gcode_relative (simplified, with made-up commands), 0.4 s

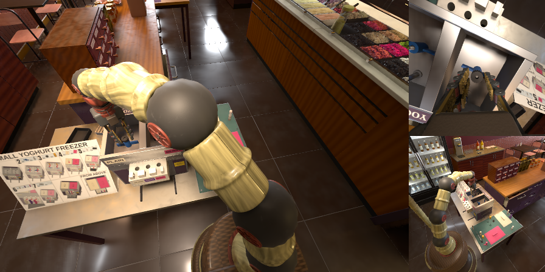R 541 425 275, -1 0 -100, -45 89 0, 36. Base. Camera 48 181 887, 57 -12 -81, -21 -98 0

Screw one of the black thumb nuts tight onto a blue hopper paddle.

G91 G1 X0.0 Y0.0 Z0.0 A0.0 B0.0 C0.0 S0.0
